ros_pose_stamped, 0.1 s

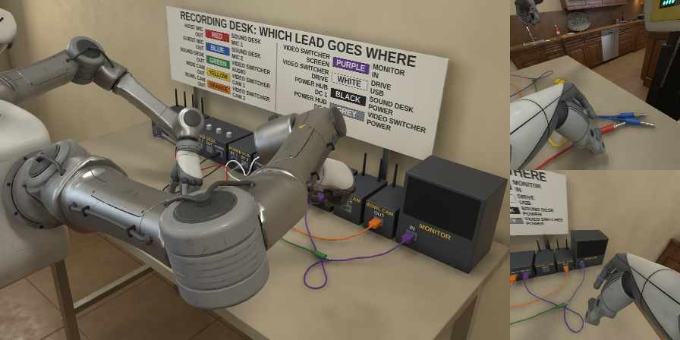R 500 -444 1091, 27 33 -91, 77 -64 0, 10, tips 17 32 122, 18 69 124, 7 47 80, -11 43 71. L 486 28 897, -40 13 -91, 29 96 0, 10, tips 17 -32 122, 18 -69 123, 7 -47 80, -11 -44 71. Base. Camera -240 -939 1609, 65 60 -45, 68 -73 0
right_pose: {position: {x: 0.4999, y: -0.4441, z: 1.0914}, orientation: {x: -0.885, y: -0.412, z: -0.196, w: 0.093}}
right_gripper: {position: 0.0100}
right_thumb: {thumb_x: 0.0166, thumb_y: 0.0321, thumb_z: 0.1222}
right_index: {index_x: 0.0184, index_y: 0.0690, index_z: 0.1238}
right_middle: {middle_x: 0.0072, middle_y: 0.0474, middle_z: 0.0797}
right_ring: {ring_x: -0.0107, ring_y: 0.0434, ring_z: 0.0712}
left_pose: {position: {x: 0.4864, y: 0.0282, z: 0.8967}, orientation: {x: -0.143, y: -0.966, z: -0.034, w: 0.214}}
left_gripper: {position: 0.0101}
left_thumb: {thumb_x: 0.0166, thumb_y: -0.0318, thumb_z: 0.1217}
left_index: {index_x: 0.0180, index_y: -0.0694, index_z: 0.1235}
left_middle: {middle_x: 0.0071, middle_y: -0.0469, middle_z: 0.0799}
left_ring: {ring_x: -0.0106, ring_y: -0.0437, ring_z: 0.0711}
base: {forward: 0.0000, left: 0.0000, turn_left: 0.000}

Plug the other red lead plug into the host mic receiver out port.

right_pose: {position: {x: 0.4999, y: -0.4439, z: 1.0920}, orientation: {x: -0.885, y: -0.412, z: -0.196, w: 0.093}}
right_gripper: {position: 0.0098}
right_thumb: {thumb_x: 0.0171, thumb_y: 0.0320, thumb_z: 0.1222}
right_middle: {middle_x: 0.0071, middle_y: 0.0475, middle_z: 0.0798}
right_ring: {ring_x: -0.0107, ring_y: 0.0433, ring_z: 0.0716}
left_pose: {position: {x: 0.4854, y: 0.0283, z: 0.8931}, orientation: {x: -0.144, y: -0.966, z: -0.033, w: 0.213}}
left_gripper: {position: 0.0098}
left_thumb: {thumb_x: 0.0168, thumb_y: -0.0317, thumb_z: 0.1217}
left_index: {index_x: 0.0179, index_y: -0.0692, index_z: 0.1235}
left_middle: {middle_x: 0.0071, middle_y: -0.0467, middle_z: 0.0793}
left_ring: {ring_x: -0.0106, ring_y: -0.0441, ring_z: 0.0707}
base: {forward: -0.0001, left: 0.0001, turn_left: 0.000}
